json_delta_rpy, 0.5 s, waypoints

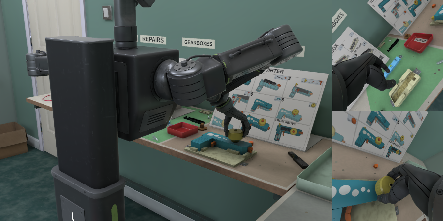R 457 -129 874, 0 1 -100, 80 -61 -1, 46, tips 13 10 105, 18 68 105, 3 69 106, -11 63 102, -23 63 92. L 401 335 937, 0 0 -100, -97 26 0, 13, tips 13 -21 104, 13 -58 105, 6 -36 62, -9 -33 55, -18 -33 50. Base. Camera -602 -738 1323, 71 64 -29, 67 -74 -1

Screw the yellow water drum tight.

{"right": {"position": {"x": 0.2, "y": -1.5, "z": -0.4}, "rotation": {"roll": -0.7, "pitch": 0.0, "yaw": -38.7}, "grip": 0.40, "thumb": {"thumb_x": 1.8, "thumb_y": 28.6, "thumb_z": -6.5}, "index": {"index_x": -1.0, "index_y": -18.0, "index_z": -3.0}, "middle": {"middle_x": 0.5, "middle_y": -11.9, "middle_z": -2.3}, "ring": {"ring_x": 0.7, "ring_y": -3.0, "ring_z": -0.1}, "little": {"little_x": 0.0, "little_y": -0.1, "little_z": 0.0}}, "left": {"position": {"x": 0.2, "y": 0.0, "z": 0.2}, "rotation": {"roll": -0.1, "pitch": -0.1, "yaw": -0.2}, "index": {"index_x": -0.2, "index_y": -0.1, "index_z": 0.0}, "middle": {"middle_x": 0.1, "middle_y": 0.0, "middle_z": -0.3}, "ring": {"ring_x": 0.8, "ring_y": -0.2, "ring_z": 0.6}, "little": {"little_x": 0.8, "little_y": -0.7, "little_z": 0.2}}, "base": {"forward": -0.2, "left": 0.8, "turn_left": 0.0}}
